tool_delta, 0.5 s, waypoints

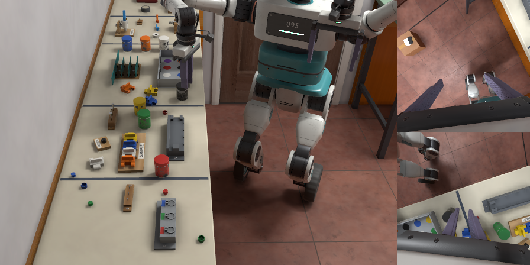R -29 894 1471, 1 100 0, -42 1 -91, 28. L 454 745 1366, 0 100 0, -92 0 39, 128. Base. Camera 1008, 1 61 79, 100 -2 0

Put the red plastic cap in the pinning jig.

R445568554498499565500 L500500500 B500500500
